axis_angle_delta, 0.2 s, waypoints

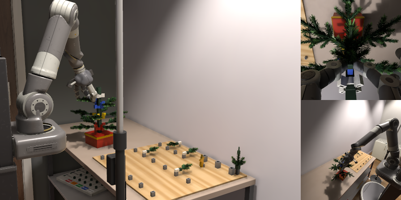R 440 408 1036, 38 15 -91, -21 97 7, 6, tips 0 -17 174, 30 94 176, 0 12 177, -30 95 177. Base. Camera -204 -1408 1436, 48 85 -21, 87 -49 1

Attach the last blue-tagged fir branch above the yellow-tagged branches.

position: 0.1 0.0 -0.7; rotation: 0.23 0.78 -0.58 0.9; gripper: 0.1; thumb: 0.0 1.8 -0.8; index: 0.0 0.0 0.0; middle: 0.0 -2.7 -1.4; ring: 0.0 0.0 0.0
base: 0.0 0.0 0.0
